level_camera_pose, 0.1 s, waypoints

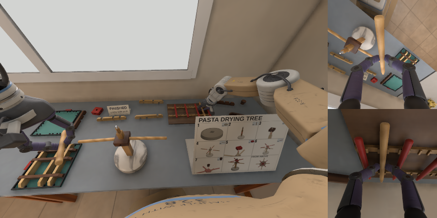R 288 581 564, -2 93 38, -100 0 -4, 10, tips 0 -13 147, 0 13 147. L -279 276 140, 0 100 0, -75 0 -66, 6, tips 0 11 146, 0 -12 146. Base. Camera 612, 0 72 70, 100 0 0
R572645391498593538400500496010t500500500i500500500 L430569285500600500425500434006t500500500i500500500 B500500500

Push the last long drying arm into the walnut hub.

R572645391499593537400500496000t500519490i500471484 L431569285499600500425499434000t500482491i500527485
